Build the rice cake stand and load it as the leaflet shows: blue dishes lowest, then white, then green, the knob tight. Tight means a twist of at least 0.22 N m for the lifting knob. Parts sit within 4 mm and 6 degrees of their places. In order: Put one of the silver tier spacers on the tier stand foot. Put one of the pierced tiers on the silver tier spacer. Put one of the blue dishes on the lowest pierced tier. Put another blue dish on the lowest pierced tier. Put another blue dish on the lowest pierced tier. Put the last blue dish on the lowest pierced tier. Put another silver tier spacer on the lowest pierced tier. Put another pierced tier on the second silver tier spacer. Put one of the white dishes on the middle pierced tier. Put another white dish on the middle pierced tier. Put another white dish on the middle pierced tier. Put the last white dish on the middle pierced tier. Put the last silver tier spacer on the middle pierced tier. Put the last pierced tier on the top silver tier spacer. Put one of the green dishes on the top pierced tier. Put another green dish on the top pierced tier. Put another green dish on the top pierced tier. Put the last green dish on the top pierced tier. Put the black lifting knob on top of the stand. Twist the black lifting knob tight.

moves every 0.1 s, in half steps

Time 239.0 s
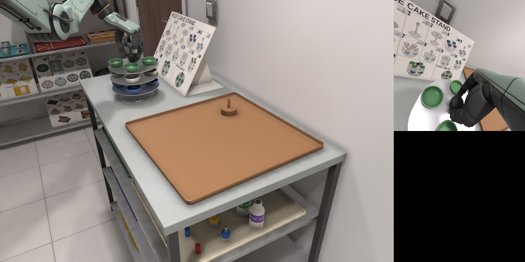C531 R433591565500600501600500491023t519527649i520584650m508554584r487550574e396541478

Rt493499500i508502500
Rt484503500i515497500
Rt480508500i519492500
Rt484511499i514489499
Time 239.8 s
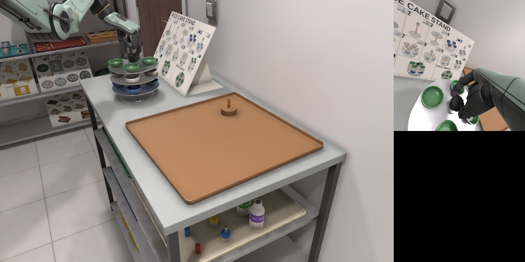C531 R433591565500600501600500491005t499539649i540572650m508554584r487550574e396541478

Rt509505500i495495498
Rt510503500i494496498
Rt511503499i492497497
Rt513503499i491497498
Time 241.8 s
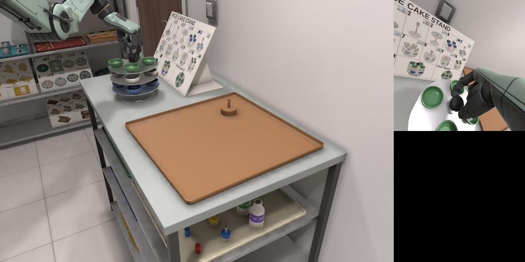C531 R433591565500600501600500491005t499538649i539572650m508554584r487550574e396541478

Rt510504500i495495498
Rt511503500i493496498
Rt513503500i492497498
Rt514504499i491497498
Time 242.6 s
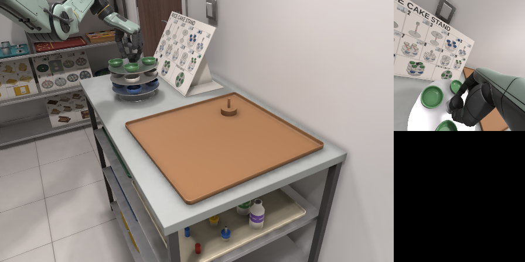C531 R433591565500600500600500491020t516529649i522581650m508554584r487550574e396541478

Rt504498500i497502500
Rt502496500i499505500
Rt499496500i502504500
R500502500t491499500i509501500
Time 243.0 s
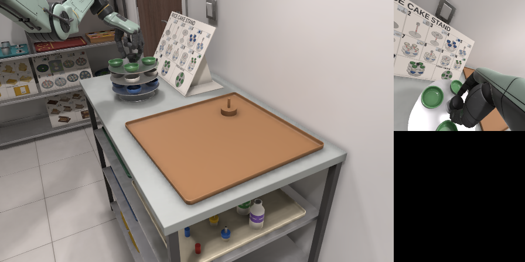C531 R433591565500600501600500491025t518525649i521585650m508554584r487550574e396541478

Rt483504500i517496500
Rt480510500i519491500
Rt486511499i513490499
Rt496511499i504490499
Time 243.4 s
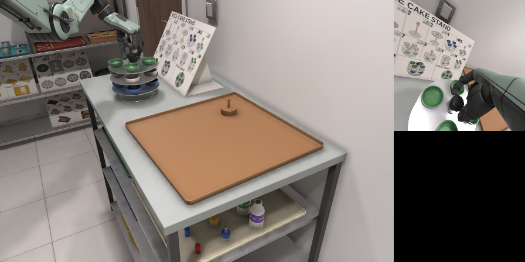C531 R433591565500600501600500491012t497534649i542576650m508554584r487550574e396541478

Rt504511499i496490498
Rt508510500i494490498
Rt509506501i495494499
Rt509504501i495495499
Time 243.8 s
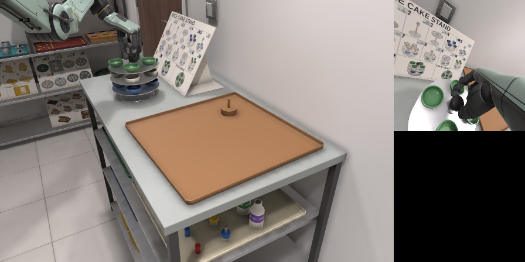C531 R433591565500600501600500491006t499538649i539572650m508554584r487550574e396541478

Rt510504500i493496498
Rt511503499i492496498
Rt513504499i491496498
Rt514504499i491496498
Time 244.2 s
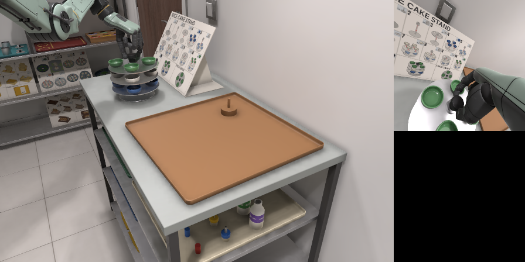C531 R433591565500600501600500491015t506532649i532578651m508554584r487550574e396541478

Rt514506498i491495497
Rt513508498i492493498
Rt511509498i494492498
Rt505499500i496501500
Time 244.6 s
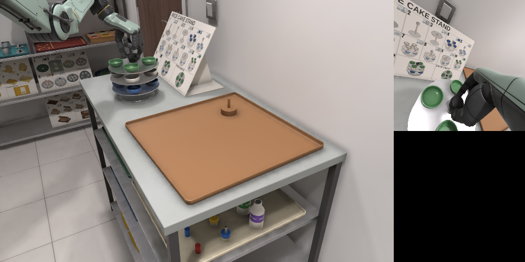C531 R433591565500600501600500491020t517529649i521581650m508554584r487550574e396541478

Rt503497500i498504500
Rt501496500i500504500
Rt495498500i506502500
Rt486502500i514498500
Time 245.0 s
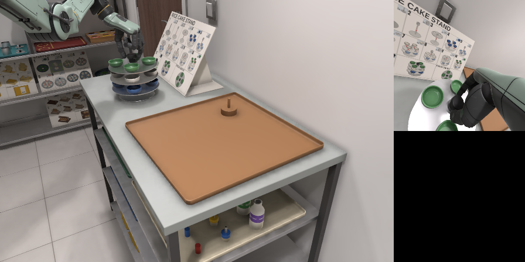C531 R433591565500600501600500491025t516525649i524585650m508554584r487550574e396541478

Rt480508500i519493500
Rt482511499i517490499
Rt492511499i508490499
Rt502511500i499490499
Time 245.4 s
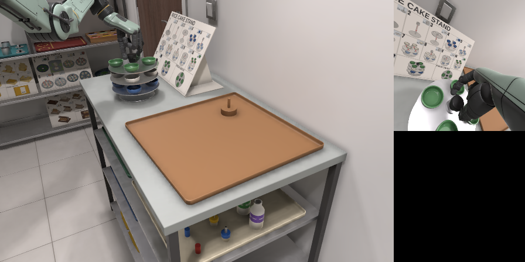C531 R433591565500600501600500491011t497535649i542575650m508554584r487550574e396541478

Rt508510500i494490499
Rt509506501i494493499
Rt509505500
Rt509504500i494495498
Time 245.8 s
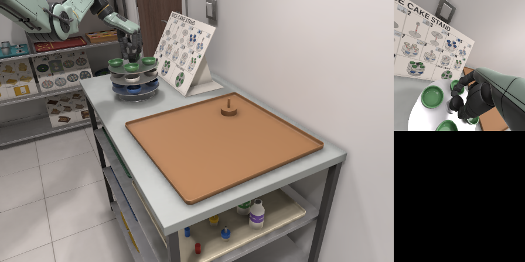C531 R433591565500600501600500491007t500537649i539572650m508554584r487550574e396541478

Rt511504499i493496497
Rt512503499i491497498
Rt514504499i491497498
Rt514505498i490495498
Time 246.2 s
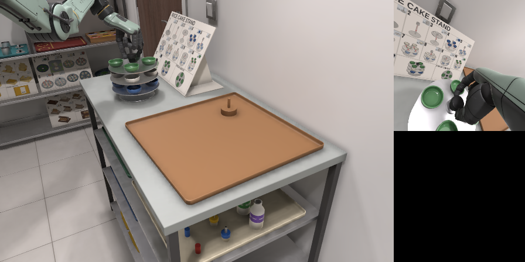C531 R433591565500600501600500491016t508531649i530579650m508554584r487550574e396541478

Rt514507498i491494498
Rt512509498i493493498
Rt506500500i495501500
Rt504498500i498503500
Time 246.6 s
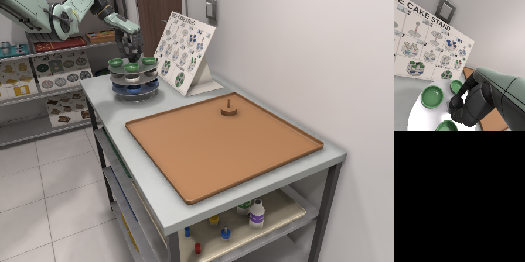C531 R433591565500600501600500491021t518528649i520582651m508554584r487550574e396541478

Rt502496500i499504500
Rt498497499i503503499
Rt489500499i511500499
Rt482506500i518495500
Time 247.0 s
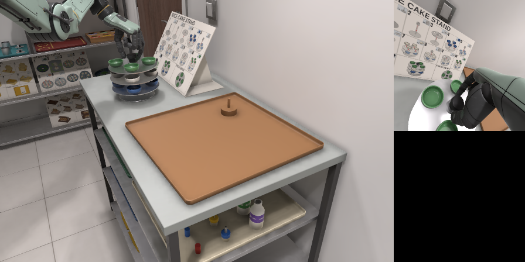C531 R433591565500600501600500491025t512525648i527585650m508554584r487550574e396541478

Rt480510500i518490500
Rt487511500i511490500
Rt498511500i502490499
Rt506511500i496490499
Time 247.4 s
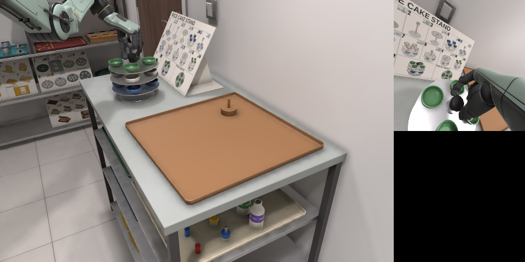C531 R433591565500600501600500491007t498537649i541573650m508554584r487550574e396541478

Rt509510500i494491498
Rt509505500i495494499
Rt509504500i495495498
Rt510503500i493496498
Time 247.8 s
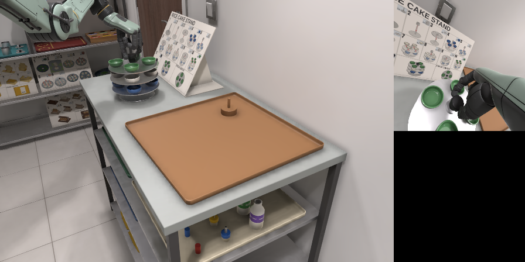C531 R433591565500600501600500491008t500537649i538573650m508554584r487550574e396541478

Rt512503499i492497497
Rt514504499i491497498
R500500500t514505499i490496498
Rt514506498i491494498
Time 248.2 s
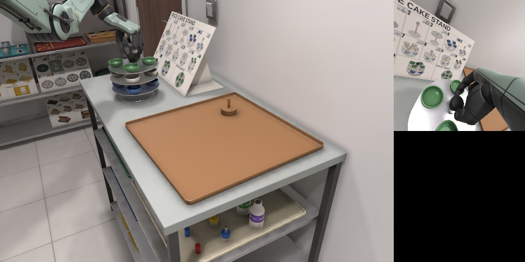C531 R433591565500600501600500491018t510530649i528580650m508554584r487550574e396541478

Rt513508498i492493498
Rt511509498i495492498
Rt505500500i497502500
Rt503497500i499505500
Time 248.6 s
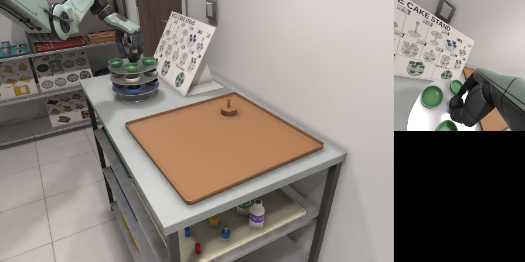C531 R433591565500600500600500491021t518528649i520582650m508554584r487550574e396541478

Rt500497500i501505500
Rt493498500i507502500
Rt484503500i515497500
Rt480509500i519491500
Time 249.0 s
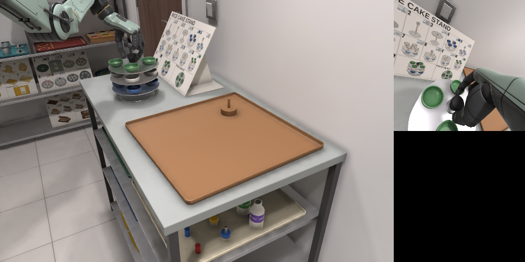C531 R433591565500600501600500491023t508526649i531584650m508554584r487550574e396541478

Rt484511499i515489499
Rt494511499i506490499
Rt503510500i498490499
Rt508510500i494490499
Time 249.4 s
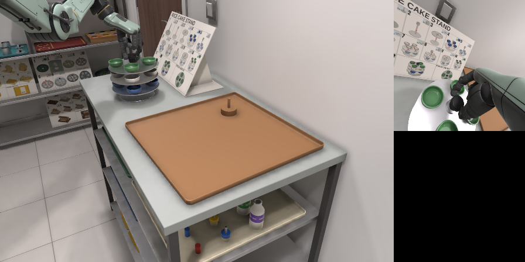C531 R433591565500600501600500491006t498538649i541572650m508554584r487550574e396541478

Rt509506500i495493499
Ri495495498
Rt510504500i494496498
Rt511504500i492497498
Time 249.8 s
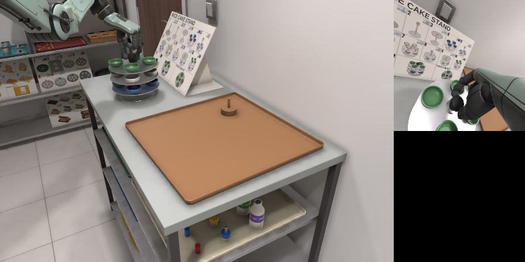C531 R433591565500600501600500491009t501536649i538574650m508554584r487550574e396541478

Rt513504499i491497498
Rt514504499i490496498
Rt514506498i490495498
Rt513507498i491494498
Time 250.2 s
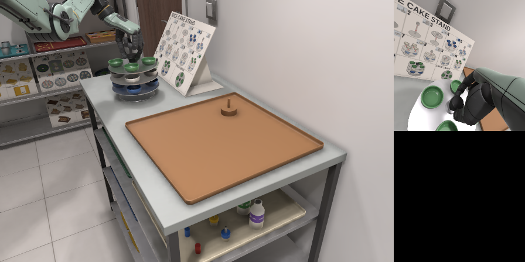C531 R433591565500600501600500491019t512529649i526580650m508554584r487550574e396541478

Rt512509498i494493498
Rt506500500i496501500
Rt503498500i498504500
Rt501496499i499505499
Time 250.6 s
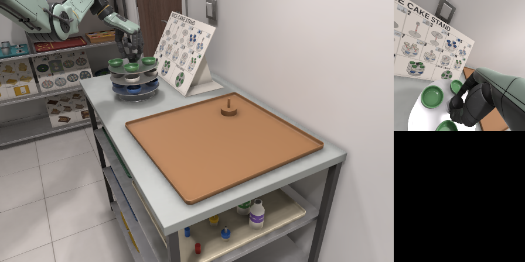C531 R433591565500600501600500491023t519527649i520583650m508554584r487550574e396541478

Rt496498499i504503499
Rt487501500i512499500
Rt481507500i519493500
Rt481511500i518490500
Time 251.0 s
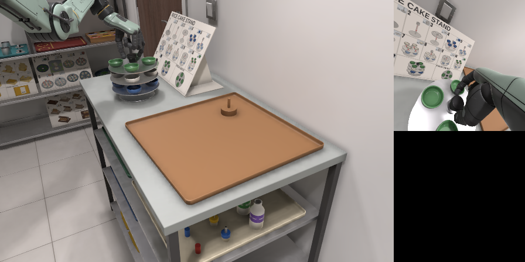C531 R433591565500600501600500491020t503529649i536581650m508554584r487550574e396541478

Rt490511500i510490500
Rt500511499i501491499
Rt507511500i494490499
Rt508509499i494491498
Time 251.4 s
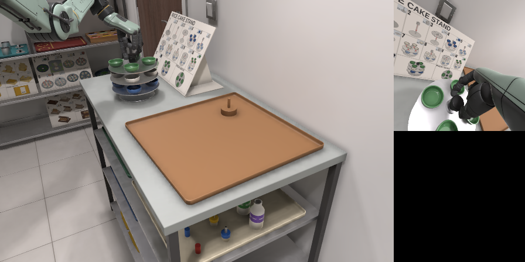C531 R433591565500600501600500491005t498538649i540572650m508554584r487550574e396541478

Rt509505500i495494498
Rt510504500i495495498
Rt511503500i493497498
Rt513503499i492497498
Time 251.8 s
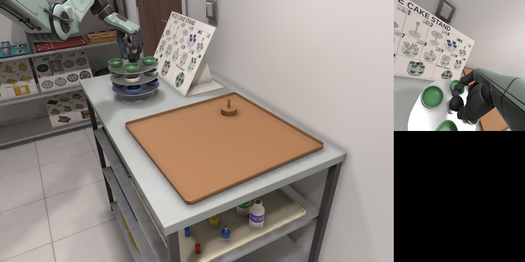C531 R433591565500600501600500491011t502535649i536575650m508554584r487550574e396541478

Rt514504499i491497498
Rt514505499i490496498
Rt514507498i491494498
Rt512508498i492493498
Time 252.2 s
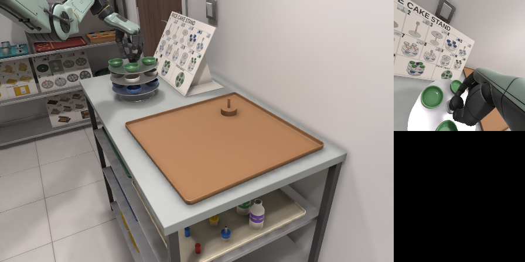C531 R433591565500600501600500491019t513529649i524580650m508554584r487550574e396541478

Rt510509498
Rt504499500i497503500
Rt502496500i499505500
Rt499497500i502504500
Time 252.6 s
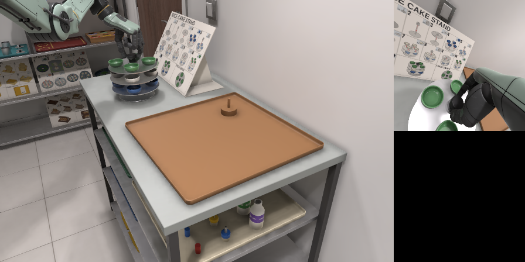C531 R433591565500600501600500491024t519526649i520584650m508554584r487550574e396541478

Rt491499500i509501500
Rt483504500i516496500
Rt480510500i519491500
Rt486511499i513490499
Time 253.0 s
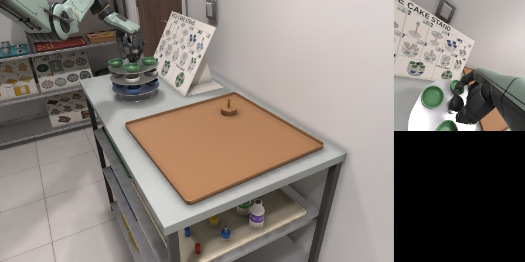C531 R433591565500600501600500491017t499530649i539579650m508554584r487550574e396541478

Rt496511499i504490499
Rt505511499i497490498
Rt508510500i494490498
Rt509505501i495494499
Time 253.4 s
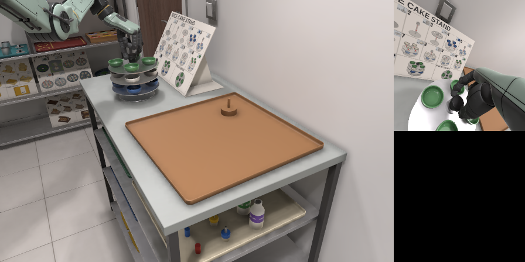C531 R433591565500600501600500491005t499539648i540572650m508554584r487550574e396541478

Ri495495499
Rt510503500i494496498
R500502500t511503499i492497498
Rt513503499i491497498
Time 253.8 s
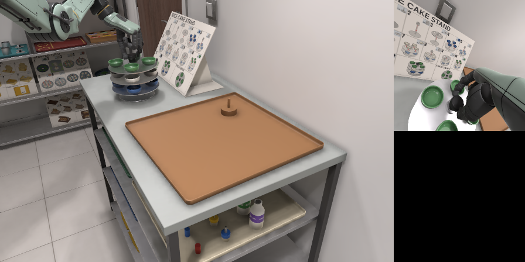C531 R433591565500600501600500491012t503534649i534576650m508554584r487550574e396541478

Rt514504499i490496498
Rt515506498i491495498
Rt514508498i492494498
Rt511509498i494492498
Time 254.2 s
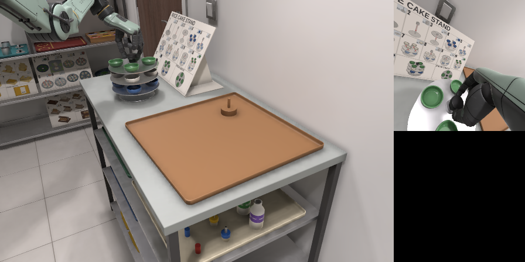C531 R433591565500600501600500491020t515529649i523581650m508554584r487550574e396541478

Rt505500500i496501500
Rt503497500i499504500
Rt501496500i500505500
Rt495498500i506502500
